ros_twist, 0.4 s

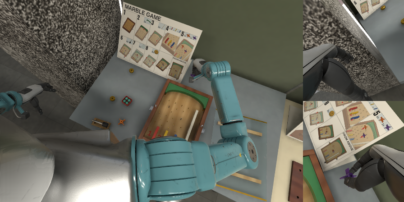R 453 -462 129, 0 0 -100, 100 -1 0, 3, tips 15 34 124, 16 58 126, 7 45 63. L 371 241 127, 0 0 -100, -95 32 0, 96, tips 15 12 123, 21 -106 124, 4 -106 125. Base. Camera 41 -207 808, 39 -4 -92, -8 -100 1

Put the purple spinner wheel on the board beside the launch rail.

right_twist: {linear: {x: -0.027, y: 0.035, z: 0.001}, angular: {x: -0.01, y: 0.01, z: 0.12}}
right_gripper: {position: 0.000}
right_thumb: {thumb_x: 0.000, thumb_y: -0.012, thumb_z: 0.004}
right_index: {index_x: -0.002, index_y: 0.012, index_z: 0.003}
right_middle: {middle_x: 0.000, middle_y: 0.000, middle_z: 0.000}
left_twist: {linear: {x: 0.000, y: 0.000, z: 0.000}, angular: {x: 0.00, y: 0.00, z: 0.00}}
left_gripper: {position: 0.096}
left_thumb: {thumb_x: 0.000, thumb_y: 0.000, thumb_z: 0.000}
left_index: {index_x: 0.000, index_y: 0.000, index_z: 0.000}
left_middle: {middle_x: 0.000, middle_y: 0.000, middle_z: 0.000}
cmd_vel: {linear: {x: 0.000, y: 0.000}, angular: {z: 0.000}}
